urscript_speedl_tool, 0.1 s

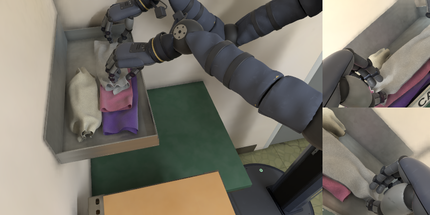R -151 465 686, -30 95 2, -93 -29 -22, 16, tips 15 31 125, 21 62 125, 4 62 126, -12 62 121, -28 64 109. L -105 448 499, -33 94 11, 93 34 -10, 15, tips 15 -32 125, 21 -62 126, 4 -62 126, -12 -63 122, -28 -64 109. Camera 818, 0 76 64, 100 1 0

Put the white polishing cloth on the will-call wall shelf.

speedl(in_tool([-0.003, 0.008, -0.001, 0.00, 0.00, 0.00]), a=5) # right
rq_move(197) # right
set_thumb([0.000, -0.030, 0.000]) # right
set_index([0.001, 0.038, -0.001]) # right
set_middle([0.000, 0.029, 0.000]) # right
set_ring([0.000, 0.042, 0.000]) # right
set_little([0.000, 0.042, 0.000]) # right
speedl(in_tool([0.000, -0.014, -0.008, 0.00, 0.00, 0.00]), a=5) # left
rq_move(197) # left
set_thumb([0.001, 0.041, 0.000]) # left
set_index([-0.003, -0.041, 0.000]) # left
set_middle([0.000, -0.042, 0.000]) # left
set_ring([0.000, -0.029, 0.000]) # left
set_little([0.000, -0.041, 0.000]) # left
